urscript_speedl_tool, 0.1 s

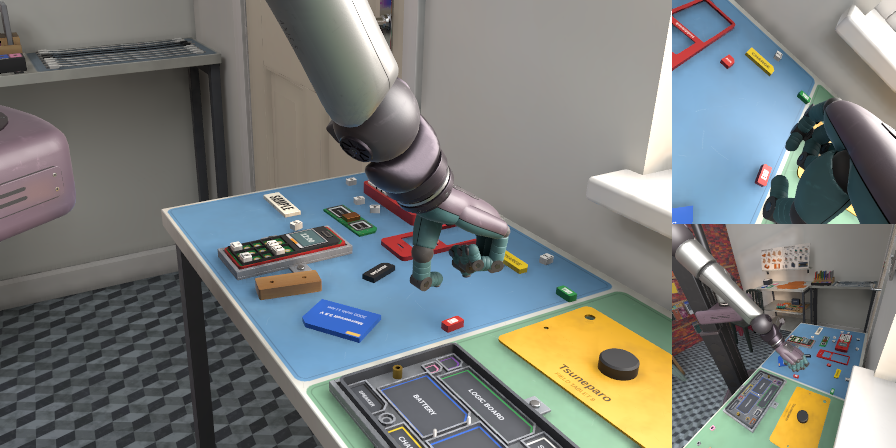R 123 398 716, -1 100 0, 86 0 52, 15, tips 17 26 107, 17 69 107, 6 43 74, -10 40 66, -22 39 59. Base. Camera 450, 0 41 91, 100 0 0

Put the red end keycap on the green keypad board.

speedl(in_tool([-0.008, 0.000, 0.038, 0.00, 0.00, 0.00]), a=5)
rq_move(215)
set_thumb([0.000, 0.000, 0.000])
set_index([0.000, 0.000, 0.000])
set_middle([0.000, 0.000, 0.000])
set_ring([0.000, 0.000, 0.000])
set_little([0.000, 0.000, 0.000])
set_base([0.000, 0.000, 0.00])
